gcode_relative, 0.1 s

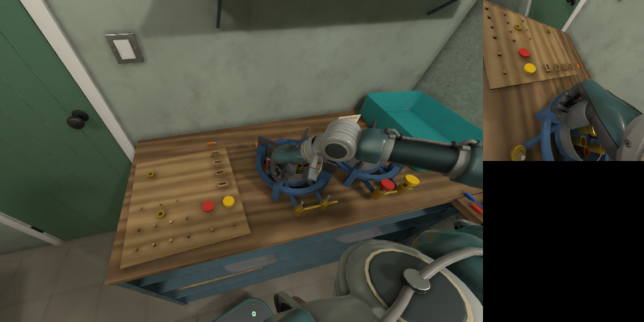R 370 -311 125, 1 -2 -100, 90 44 0, 3, tips 15 36 125, 24 54 126, 7 55 125, -10 43 56, -22 42 51. Base. Head -28 48. Camera 121 -43 582, 59 -31 -75, -47 -88 0

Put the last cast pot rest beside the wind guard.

G91 G1 X-0.7 Y-0.4 Z-2.0 A0.0 B0.0 C0.0 S0.4
